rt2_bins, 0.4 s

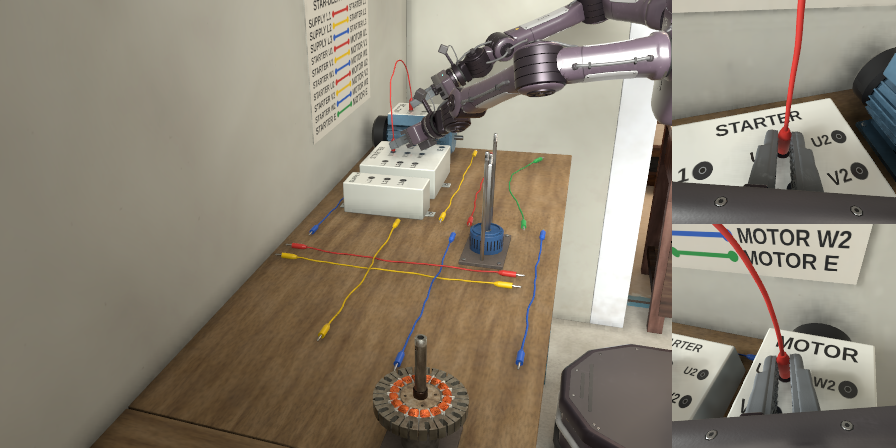R 741 -224 166, 82 29 -50, 34 -94 0, 10. L 740 -23 105, 82 -29 -50, -34 -94 0, 11. Base. Camera 274 1588 667, 34 -84 -43, -93 -35 -5

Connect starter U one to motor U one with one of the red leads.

0 128 128 122 128 129 129 255 128 128 123 127 128 129 255 128 128 128
